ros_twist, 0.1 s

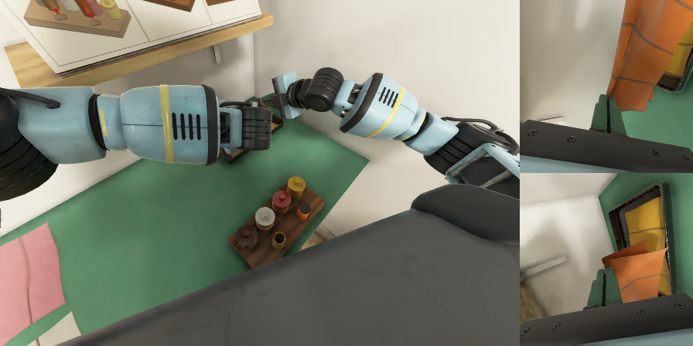R 676 -211 167, 79 36 -49, -47 -16 -87, 2. L 600 -18 170, 79 36 -49, -47 -16 -87, 2. Base. Head -19 54. Camera 196 -25 482, 55 -19 -81, -32 -95 0

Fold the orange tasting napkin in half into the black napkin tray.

right_twist: {linear: {x: 0.000, y: 0.000, z: 0.000}, angular: {x: 0.00, y: 0.00, z: 0.00}}
right_gripper: {position: 0.003}
left_twist: {linear: {x: 0.000, y: 0.000, z: 0.000}, angular: {x: 0.00, y: 0.00, z: 0.00}}
left_gripper: {position: 0.003}
cmd_vel: {linear: {x: -0.009, y: -0.029}, angular: {z: -0.15}}
head: {pan: 0.00, tilt: 0.00}
